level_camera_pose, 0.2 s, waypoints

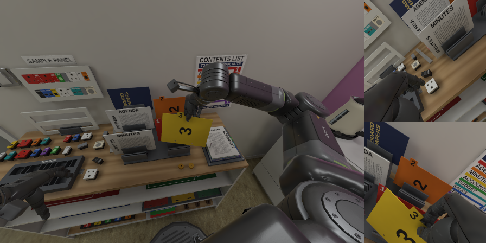R 27 327 384, -14 99 -5, -14 4 99, 0, tips 17 42 123, 22 53 126, 7 51 125, -12 48 120, -27 49 110. L -393 436 135, 0 100 0, 8 0 -100, 96, tips 15 12 123, 21 -106 124, 4 -106 125, -13 -107 122, -28 -104 102. Base. Camera 579, 1 67 74, 100 -1 0
R507582346486599495486504599000t500500500i500500500m500500500r500500500l500500500 L402609284500600500508500400096t500500500i500500500m500500500r500500500l500500500 B500500500

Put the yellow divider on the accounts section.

R522577351466591477509527596000t503535479i497477489m498491495r501496499l500501500 B500499500
